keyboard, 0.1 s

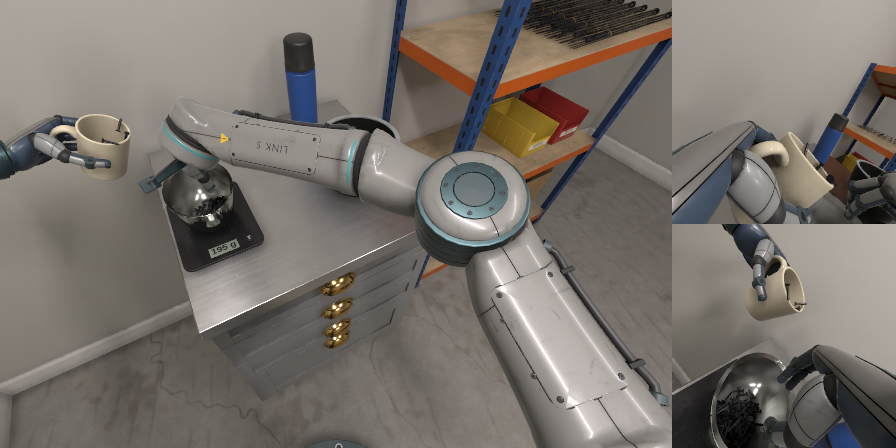R -260 423 465, -1 98 21, -65 -16 74, 44, tips 15 18 122, 24 77 123, 6 77 123, -9 31 78, -18 32 70. L -425 371 494, 87 45 21, 17 11 -98, 69, tips 16 -4 124, 21 -90 122, 4 -86 123, -13 -86 120, -28 -85 106. Camera 571, 0 77 64, 100 0 0

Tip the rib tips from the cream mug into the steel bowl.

R> f1 x1 L> x15
